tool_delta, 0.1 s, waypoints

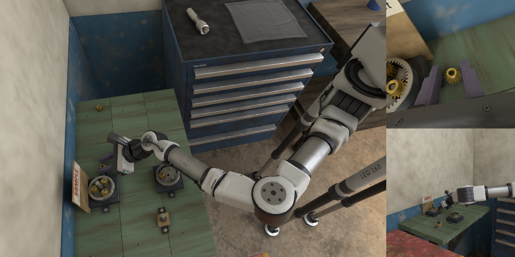R -258 757 318, -81 57 -11, -13 0 99, 29. Camera 786, 5 85 53, 100 -6 0

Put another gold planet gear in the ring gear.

R501500500501499500471
